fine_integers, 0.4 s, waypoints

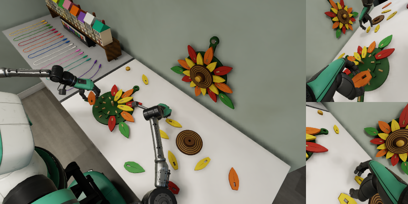R 618 -66 68, 0 1 -100, 96 29 0, 46, tips 14 16 124, 24 77 125, 7 77 125, -10 40 66, -22 40 59. L 426 278 108, 1 -1 -100, -87 48 -1, 38, tips 15 -16 124, 24 -69 125, 6 -69 125, -10 -43 56, -22 -42 51. Base. Camera 246 -397 855, 43 44 -79, 71 -70 0
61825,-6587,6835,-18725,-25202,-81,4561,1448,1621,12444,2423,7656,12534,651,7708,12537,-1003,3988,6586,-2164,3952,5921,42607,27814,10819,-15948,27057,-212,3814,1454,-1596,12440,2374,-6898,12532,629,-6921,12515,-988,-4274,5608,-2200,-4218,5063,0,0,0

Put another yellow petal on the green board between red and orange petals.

66060,-10501,5940,-18720,-25197,-75,4611,1462,1612,12445,2420,7661,12531,644,7732,12532,-1007,3976,6568,-2141,3947,5885,46205,30512,6688,-19964,24355,-179,2314,1512,-2981,12243,2301,-6210,12341,605,-6357,12338,-1004,-4255,5602,-2151,-4177,5088,13,-2,0
